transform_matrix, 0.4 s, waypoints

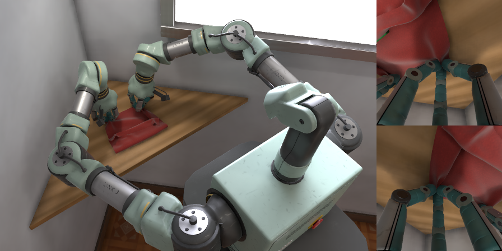R 612 29 878, 14 15 -98, 5 99 16, 2, tips 0 -15 147, 5 1 149, -7 2 149. L 623 133 881, 9 -14 -99, 5 99 -13, 0, tips 0 14 146, 4 -1 148, -6 0 149. Base. Camera -146 413 1858, 47 -39 -79, -59 -81 4
right matrix: -0.989 0.049 0.139 0.612 0.070 0.986 0.152 0.029 -0.130 0.161 -0.978 0.878; gripper: 0.002; thumb: 0.000 -0.015 0.147; index: 0.005 0.001 0.149; middle: -0.007 0.002 0.149
left matrix: -0.994 0.053 0.092 0.623 0.040 0.990 -0.139 0.133 -0.098 -0.134 -0.986 0.881; gripper: 0.000; thumb: 0.000 0.014 0.146; index: 0.004 -0.001 0.148; middle: -0.006 0.000 0.149
base: 0.000 0.000 0.000

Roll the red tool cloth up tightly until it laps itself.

right matrix: -0.990 0.048 0.135 0.611 0.070 0.985 0.159 0.030 -0.126 0.166 -0.978 0.873; gripper: 0.044; thumb: 0.000 0.014 0.128; index: -0.033 -0.019 0.111; middle: 0.034 -0.019 0.110
left matrix: -0.994 0.053 0.091 0.623 0.039 0.989 -0.139 0.133 -0.098 -0.135 -0.986 0.881; gripper: 0.011; thumb: 0.000 0.001 0.139; index: -0.017 0.010 0.133; middle: 0.017 0.010 0.133
